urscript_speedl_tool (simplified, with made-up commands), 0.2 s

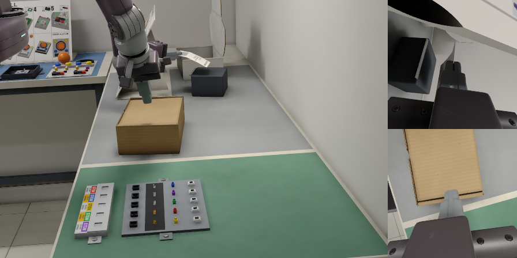R -129 360 1199, 9 88 47, 100 -9 -3, 0. L -73 368 1700, 67 9 74, 18 -98 -4, 0. Base. Camera 513, -1 35 94, 100 4 0

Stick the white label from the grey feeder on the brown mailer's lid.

right: speedl(in_tool([0.000, 0.000, 0.000, 0.00, 0.00, 0.00]), a=5)
right: rq_move(255)
left: speedl(in_tool([-0.039, 0.041, -0.090, 0.00, 0.00, 0.00]), a=5)
left: rq_move(255)
set_base([0.000, 0.000, 0.00])
